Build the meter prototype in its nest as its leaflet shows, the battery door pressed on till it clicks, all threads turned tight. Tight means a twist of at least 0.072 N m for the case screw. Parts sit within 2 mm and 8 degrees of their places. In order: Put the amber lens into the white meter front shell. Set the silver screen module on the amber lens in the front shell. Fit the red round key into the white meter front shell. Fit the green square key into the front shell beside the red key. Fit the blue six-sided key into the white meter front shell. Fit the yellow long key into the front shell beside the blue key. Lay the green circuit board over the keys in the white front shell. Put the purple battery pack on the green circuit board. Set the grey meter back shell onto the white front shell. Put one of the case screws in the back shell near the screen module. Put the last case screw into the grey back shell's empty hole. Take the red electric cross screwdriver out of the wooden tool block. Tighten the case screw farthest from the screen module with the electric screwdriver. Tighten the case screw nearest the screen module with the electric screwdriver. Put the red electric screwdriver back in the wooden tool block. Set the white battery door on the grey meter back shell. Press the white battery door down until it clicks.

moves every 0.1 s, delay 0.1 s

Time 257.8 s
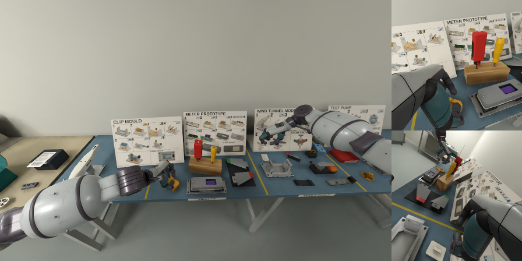C538 R616648403491600501401491514003t525540632i527573634m508554592e645577295 L472651343543590501503500400012t524465633i526419636m509446593e348601259

R515538503i499504502m500500501
R508525502
R503513500
hold
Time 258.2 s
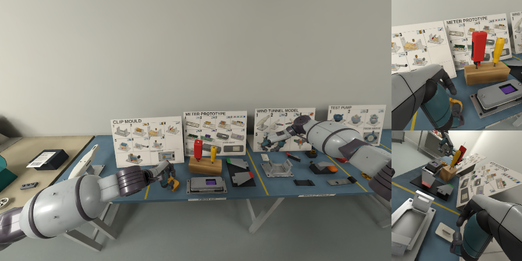C538 R621662404491600501401491514005t524540633i526577635m508554593e641582297 L472651343543590501503500400012t524465633i526419636m509446593e348601259

hold
hold
R495507496500501500500
R490514493
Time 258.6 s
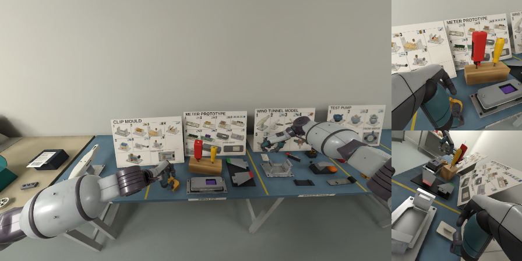C538 R621662404492600502401492514006t524540633i526577635m508554593e642583297 L472651343543590501503500400012t524465633i526419636m509446593e348601259

R489519492
R492517495
R496515497
R499514499499500500500
